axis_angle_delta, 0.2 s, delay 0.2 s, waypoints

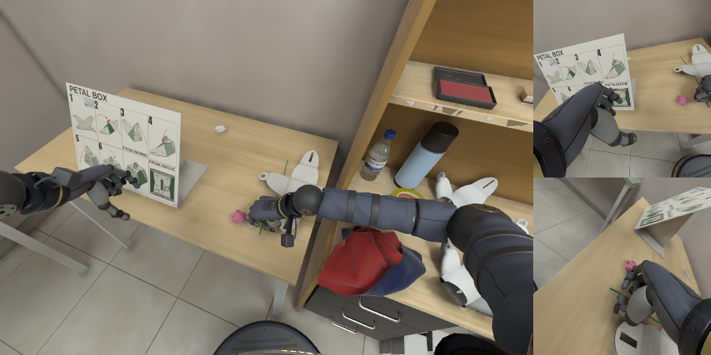R 443 -5 3, 2 5 -100, 38 92 5, 3, tips 18 34 107, 18 60 107, 7 43 74, -10 40 66, -22 39 60. L 430 291 204, 0 -34 -94, -100 0 0, 46, tips 15 -5 125, 15 -88 125, 6 -44 74, -10 -40 67, -22 -39 60. Base. Head -3 52. Camera 125 -4 652, 62 -3 -79, -5 -100 0

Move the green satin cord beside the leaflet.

right position: 0.0 0.1 -0.7; rotation: -0.01 0.01 1.00 0.5; gripper: 0.3; thumb: 0.0 0.0 0.0; index: 0.0 0.0 0.1; middle: 0.0 0.0 0.0; ring: 0.0 0.0 0.0; little: 0.0 0.0 0.0
left position: 0.0 0.0 0.1; gripper: 4.5; thumb: 0.0 0.0 -0.1; index: 0.0 0.0 0.0; middle: 0.0 0.0 0.1; ring: 0.0 0.0 -0.1; little: 0.1 0.0 -0.1
base: 0.1 0.0 0.0
head: -0.1 -0.1
